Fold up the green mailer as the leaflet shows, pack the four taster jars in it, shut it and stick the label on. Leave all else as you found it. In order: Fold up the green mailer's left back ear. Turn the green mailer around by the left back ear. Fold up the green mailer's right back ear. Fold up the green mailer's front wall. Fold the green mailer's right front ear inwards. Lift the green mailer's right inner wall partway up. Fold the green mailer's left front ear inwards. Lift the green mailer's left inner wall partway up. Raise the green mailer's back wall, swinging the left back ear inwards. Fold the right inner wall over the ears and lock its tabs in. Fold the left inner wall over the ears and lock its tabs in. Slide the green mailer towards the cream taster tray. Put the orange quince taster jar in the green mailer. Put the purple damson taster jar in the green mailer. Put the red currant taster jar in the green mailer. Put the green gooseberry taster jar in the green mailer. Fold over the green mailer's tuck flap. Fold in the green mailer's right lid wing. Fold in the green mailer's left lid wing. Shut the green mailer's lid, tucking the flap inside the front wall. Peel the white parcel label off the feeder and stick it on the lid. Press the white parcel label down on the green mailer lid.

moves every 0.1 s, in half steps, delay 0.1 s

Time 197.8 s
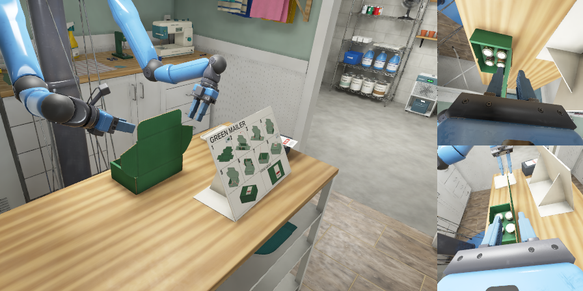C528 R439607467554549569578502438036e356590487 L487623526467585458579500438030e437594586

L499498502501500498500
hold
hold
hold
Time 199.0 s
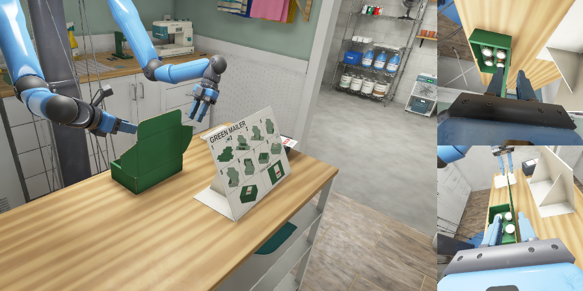C528 R442609470553549569579501439036e357590487 L487623525468585459579500438030e437593585

R529526535498500499464
R514514519
hold
R498498499
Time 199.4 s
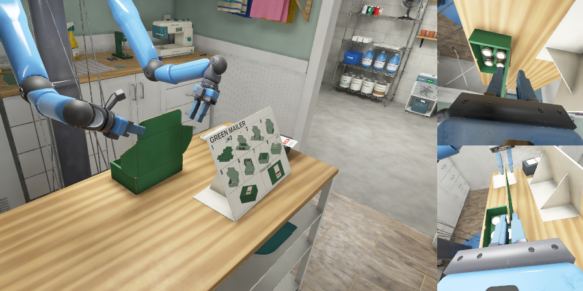C528 R447613475553550568579500439005e359592491 L487623525468585459579500438030e437593585

R497500501496500495500
R486502508477500471500 L500500500
R477504517457500446500
R471508523448500434500
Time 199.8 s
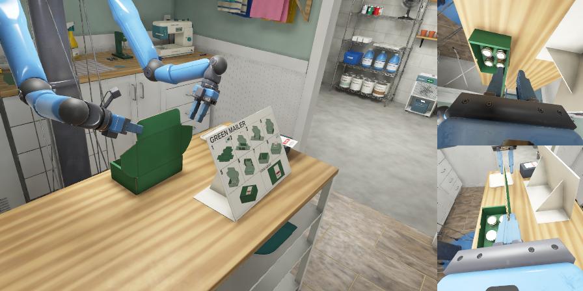C528 R445613476561549562577481439002e355594494 L487624525468585459579500438030e437593585

R472512521447500431500
R477516517445500430500
R482518515445500430500
R483520514448500434500
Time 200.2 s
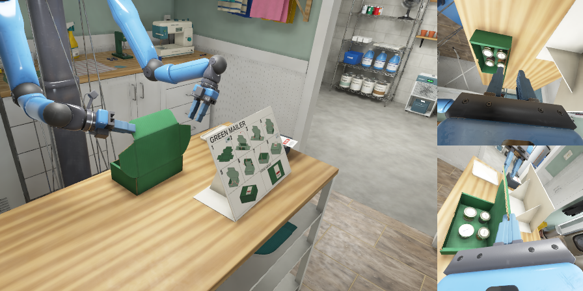C528 R439616481583533545552425459002e338604510 L487623525468585458579500438030e437593585

R486522513448500437500
R488522509450500438500
R491522509452500439500
R494522506453500441500
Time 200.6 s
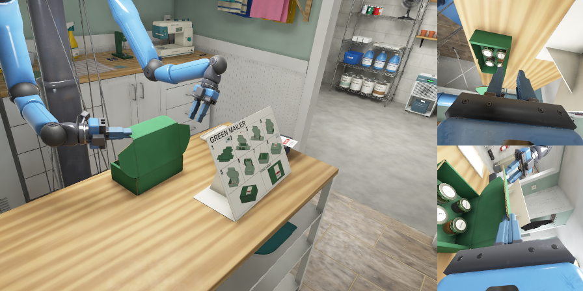C528 R436621483592505538508401493002e329607520 L487623525468585459579500438030e437593585

R496522503453500441500
R499522502453500441500
R502520501455500445500
R503518499458500449500
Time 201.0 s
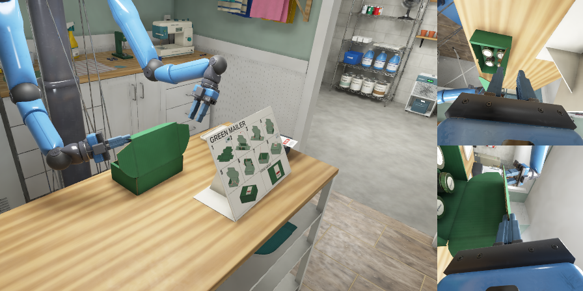C528 R435626484588477541464410527002e333606515 L487623525468585459579500438030e437593585

R506504497483500481500
R510488494518500526500
R507480495538500551512
R504478497544500557500
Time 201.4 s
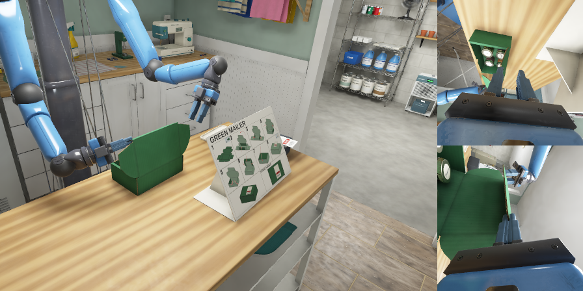C528 R437626482588477541464411528002e338604510 L487624525468585459579500438030e437593585

R504476497544500557500
R506476494545500555532
R509476491547500556500
R505480491545500555500
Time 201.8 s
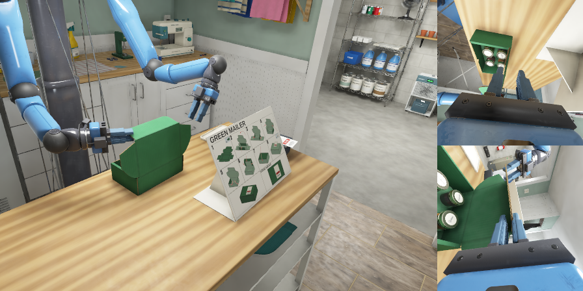C528 R438621482593505538507400495022e331606518 L487623526468585458579500438030e437593585

R478478483534500542500
R449478472517500523500
R438488463484496496500
R443500459449488476500
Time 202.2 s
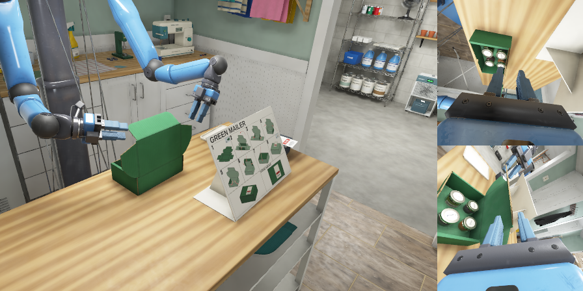C528 R432617477589521540532408478034e331606516 L487623525468585459579500438030e437593585

R467504465425478478500
R491504475413468492500
R504502477409460499500
R507500476411456498500
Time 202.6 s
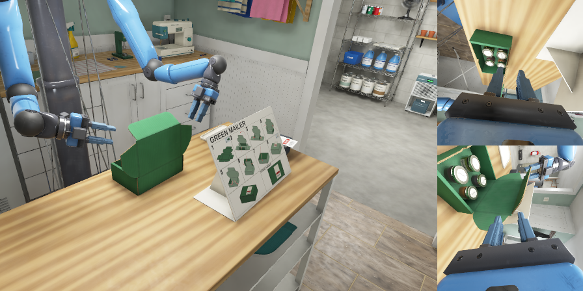C528 R426617470584534542518409538034e332606512 L487623525468585459579500438030e437593585

R506500473416450499500
R504500472419444501500
R502498471424436501500
R501498473428432501500
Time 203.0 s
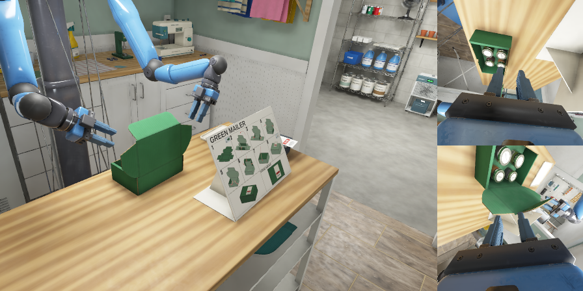C528 R427618464567561542490451587034e340602502 L487623525468585459579500438030e437593585

R504500477434428499500
R506506481440424501500
R518522485453422499500
R527536492467430498500
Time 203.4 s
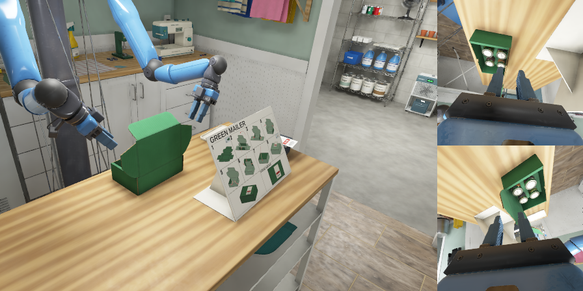C528 R428619458544581539440494580034e351596494 L487623525468585459579500438030e437593585

R518526496483458497500
R505508498494486499500
R500498500498498499500
hold
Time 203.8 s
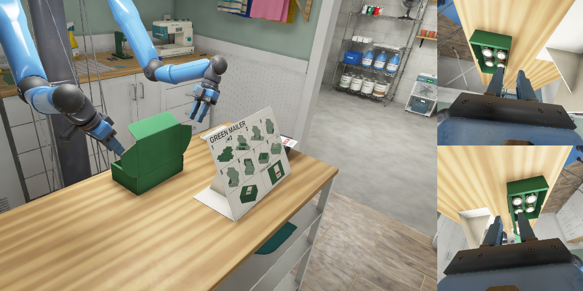C528 R432623458534585540421502561034e358592490 L487624525468585459579500438030e437593585

hold
R500500500
R507512504499500497496 L494510499497498498500
R520532513497496496500 L480528498494496494500
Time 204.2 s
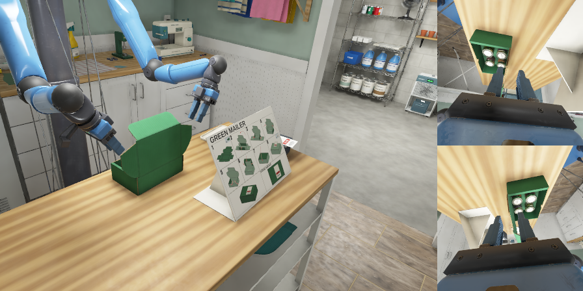C528 R432623458535585540421503562034e358592490 L487623525468585458579499438030e437593585

R523540520497496496486 L473538494495496493490
R520536518 L480538487
R511526513498500499466 L489526487498500499470
L494512494
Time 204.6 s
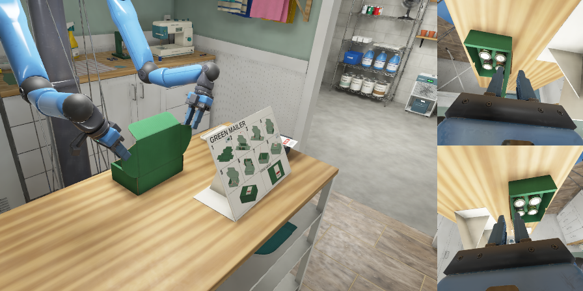C528 R436631461536585540420505560013e358592492 L483631523472585455580494440030e431597587

R502502501
hold
hold
hold
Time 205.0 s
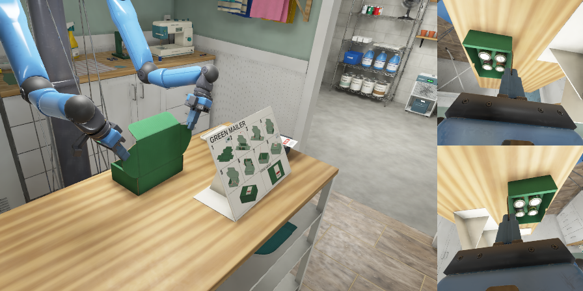C528 R436632462535585540420505560002e358593493 L482632523472585455580494440002e430598587

R498502503501512498500 L497500501500488500500
R491502509501532498500 L490500506497468501500
R486502517502554497500 L481500510497448501500
R482502524502568497500 L473502512496432503500
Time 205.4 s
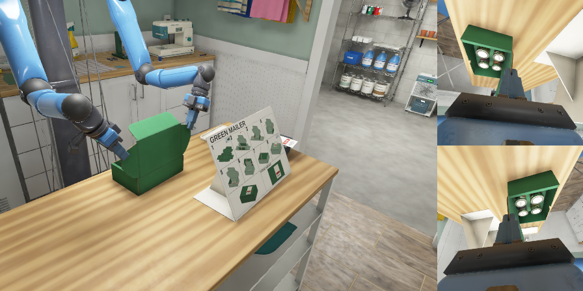C528 R435632463542584534431505572002e355595496 L481632524480584450589494454002e426600590

R482504531502576497500 L466502508496424503500
R485504535503580495500 L462502506495420502500
R488506537504582493500 L461504501493420501500
R493506537503582490500 L461506496491420500500
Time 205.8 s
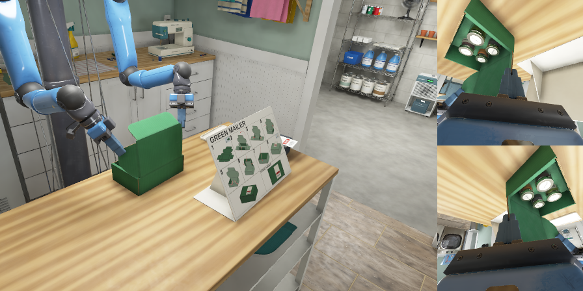C528 R432633469557582505483506598002e340604512 L474633525511582443599494512002e406606600

R497508537502576488500 L463506493488424498500
R498510536500570484500 L465508492486430497500
R499510534500564484500 L469510490483436497500
R502510529503558483500 L474510490483442497500
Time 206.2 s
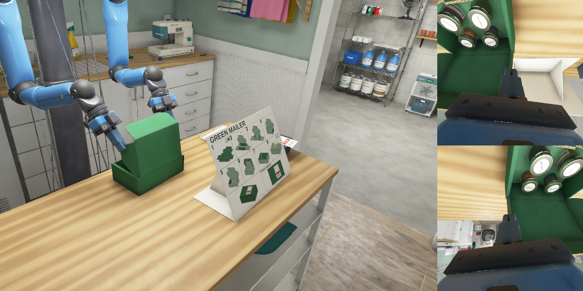C528 R431634477559575471540504591002e326607525 L466634524545575451577496564002e390607611

R501514526500548479500 L476512493482450495500
R491524525489532471500 L475522504475468484500
R478532522479516463500 L473530515470484472500
R473536519476502466500 L475534520473496466500
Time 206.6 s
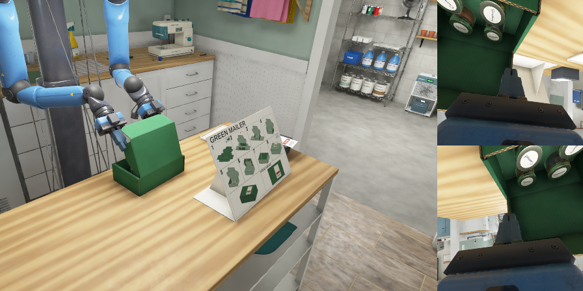C528 R430638483561560448567497574002e318607528 L460638523567560456553503585002e388606620

R474534513474496469500 L479532520477504467500
R481532510476494473500 L486530517481506469500
R485532506479496477500 L491530511485504473500
R488528505481496480520 L493526508487504479500
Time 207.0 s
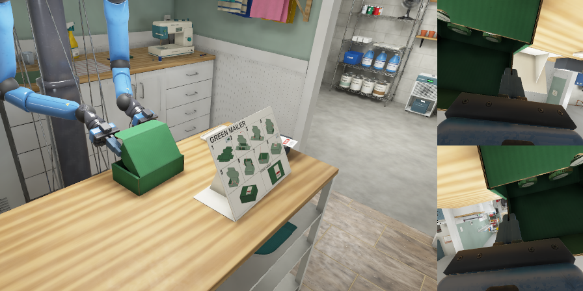C528 R425645486573533441564497577002e306606529 L456645527577533446556503583002e386604631

R494516503490496490500 L495514504492502486500
R497506501
hold
hold
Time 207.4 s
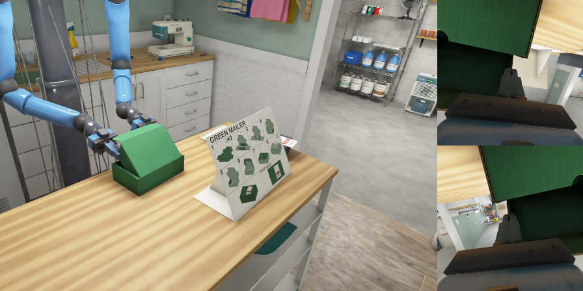C528 R424648487577524440562497579006e304606528 L455648528579524444557503582002e387604632

hold
R495500502
R471498518500498504500 L500500500
R449496533500496512500 L500500500500500500500
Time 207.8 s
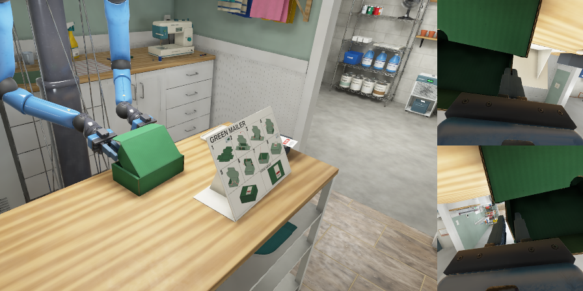C528 R423648488577525441562498579022e304605528 L455648528579524444558502582002e386604632

R448494535503492523500
R461488529505490532500
R468486528505488540500
R471484527506486542540
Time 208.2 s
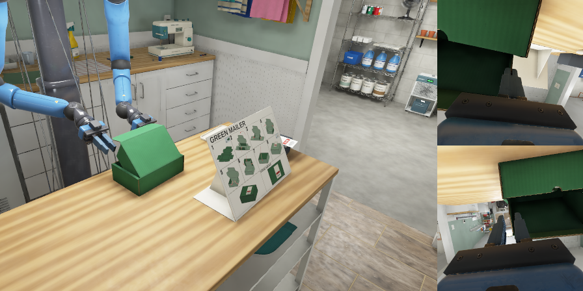C528 R413646495574541446556507582022e293602527 L455648528579524444558502582002e386604632

R480480528505478544540
R492474527505472544540
R498468529504468546540
R508462530504458546540
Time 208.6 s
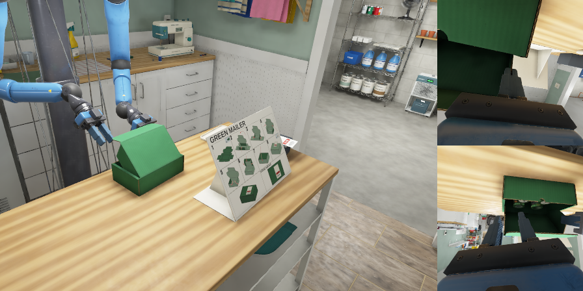C528 R408641501564566460536520591043e290602528 L455648528579524444558502582002e386604632

R518454529505446544500
R528450527507438545500
R542452528509430546500
R559464526516424546500
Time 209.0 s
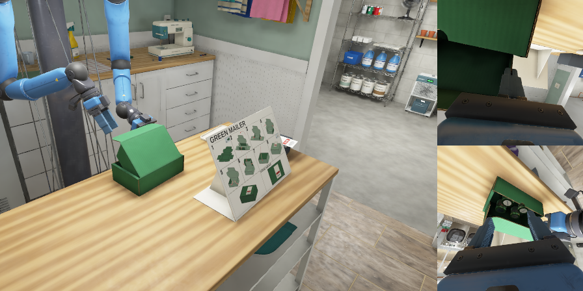C528 R413630508548587488488521597076e307606529 L455648528579524444558502582002e386604632

R583486519522424542500
R599502512526430535500
R594510505526440526500
R585512504526450519500
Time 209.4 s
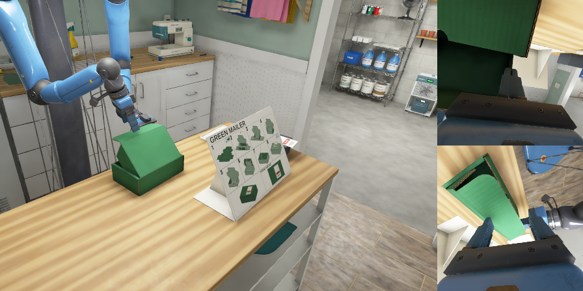C528 R431628512518596523435494576076e345604520 L455648528579524444558502582002e386604632

R558508503519466511500
R523502499509486505500
R503502499
hold
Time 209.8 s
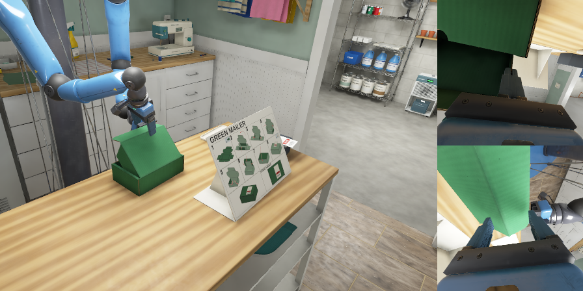C528 R441630513504593537422480559076e365596514 L455648528579524443558502582002e386604632

hold
hold
R506512501497500498500
R511524504494500494497
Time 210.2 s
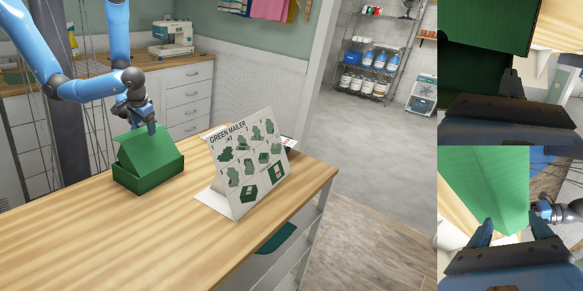C528 R441630513505593536422481559076e365596514 L455648528579524444558502582002e386604632

R506526506492500493500
R500522504493500492500 L500500500500500500520
R498512503
R499504502
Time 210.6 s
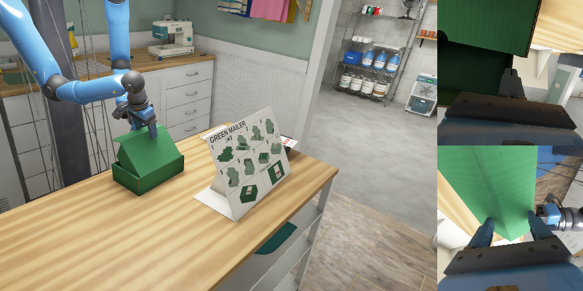C528 R443635514510594531421488560073e362597516 L455648528579524444558502582002e386604632

hold
hold
hold
L495500504501500503500
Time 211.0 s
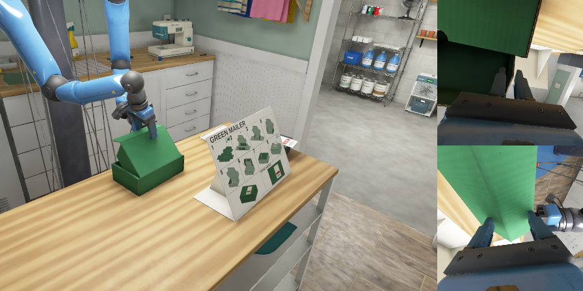C528 R443635514510594531421489560073e362598516 L455648528579524444558502582022e386604632

L476504526511504513500
R499502502500500500497 L463508546523506524500
R498504503497500496500 L483510543523504529500
R498508503493500492500 L514512533517500530500
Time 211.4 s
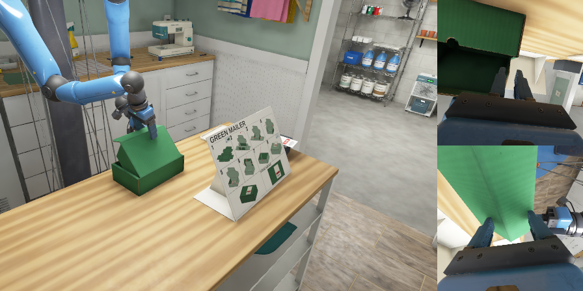C528 R443635514511595531421489560072e361598516 L450649534573540445560501580022e385601638

R496510503491500491494 L529512526515500531500
R496510503491500488500 L526512510509508525500
R497510501492500486500 L524510490502518517500
R500510500489500487500 L525506480498524512500
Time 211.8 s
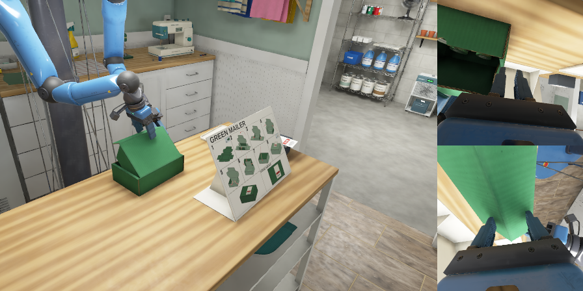C528 R442637514519595525420500560065e356600518 L455652538561558446562507578022e376601636

R500508500489500487500 L526506478498526512500
R500508500486500483495 L527508472496530511500
R500512500483500477500 L530514462490534510500
R500514500481500473493 L531516458486536508500
